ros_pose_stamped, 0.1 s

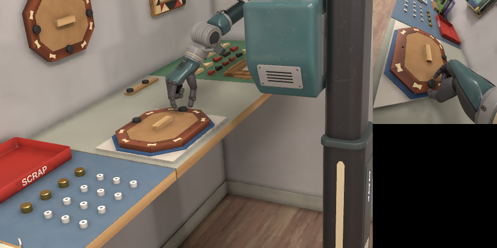R 414 -73 46, 1 3 -100, 49 87 3, 21, tips 15 22 124, 15 72 125, 6 43 74, -10 40 65, -21 39 60. Base. Camera -379 1159 577, 50 -78 -38, -86 -50 -9
pose: {position: {x: 0.4139, y: -0.0728, z: 0.0463}, orientation: {x: 0.254, y: 0.967, z: 0.017, w: 0.001}}
gripper: {position: 0.0205}
thumb: {thumb_x: 0.0152, thumb_y: 0.0222, thumb_z: 0.1241}
index: {index_x: 0.0152, index_y: 0.0723, index_z: 0.1254}
middle: {middle_x: 0.0060, middle_y: 0.0431, middle_z: 0.0743}
ring: {ring_x: -0.0101, ring_y: 0.0398, ring_z: 0.0653}
little: {little_x: -0.0212, little_y: 0.0393, little_z: 0.0596}
base: {forward: 0.0000, left: 0.0000, turn_left: 0.000}

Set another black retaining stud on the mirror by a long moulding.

pose: {position: {x: 0.4141, y: -0.0730, z: 0.0505}, orientation: {x: 0.254, y: 0.967, z: 0.017, w: 0.001}}
gripper: {position: 0.0220}
thumb: {thumb_x: 0.0153, thumb_y: 0.0221, thumb_z: 0.1241}
index: {index_x: 0.0152, index_y: 0.0733, index_z: 0.1253}
middle: {middle_x: 0.0060, middle_y: 0.0433, middle_z: 0.0746}
ring: {ring_x: -0.0101, ring_y: 0.0399, ring_z: 0.0659}
little: {little_x: -0.0208, little_y: 0.0392, little_z: 0.0598}
base: {forward: -0.0001, left: -0.0001, turn_left: 0.000}
